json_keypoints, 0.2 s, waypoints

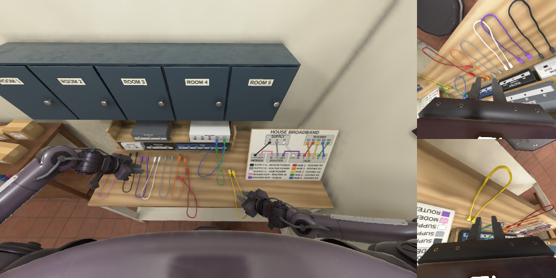R 327 -160 71, 52 40 -76, -62 79 0, 22. L 411 316 184, 32 -33 -89, 71 70 0, 24. Base. Head 0 52. Camera 128 0 769, 61 0 -79, 0 -100 0
{"right": {"points": [264.6, -208.5, 161.4, 339.6, -176.7, 70.8, 313.5, -143.4, 70.7]}, "left": {"points": [373.2, 355.4, 290.4, 426.9, 331.4, 183.6, 395.8, 300.9, 183.7]}, "base": [0.0, 0.0, 0.000], "head": [-0.001, 0.907]}

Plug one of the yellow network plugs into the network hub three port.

{"right": {"points": [287.5, -189.3, 161.6, 369.7, -168.3, 74.1, 349.1, -131.4, 73.8]}, "left": {"points": [373.1, 355.3, 290.4, 426.9, 331.2, 183.5, 395.7, 300.7, 183.6]}}
